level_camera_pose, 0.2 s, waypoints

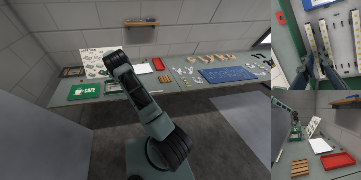R -205 658 648, -2 99 13, 15 13 -98, 13. Base. Head -8 50. Camera 691, 0 77 64, 100 0 0
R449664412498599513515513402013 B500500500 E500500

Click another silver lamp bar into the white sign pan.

R449668412498599513515513402000
